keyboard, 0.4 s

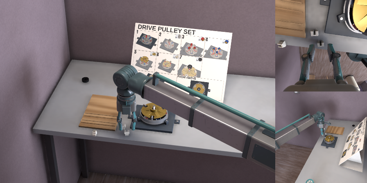R -45 1139 1373, 0 100 0, 100 0 1, 36. Base. Camera 1185, 0 58 82, 100 0 0

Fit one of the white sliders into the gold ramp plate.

> a1 f8 q3
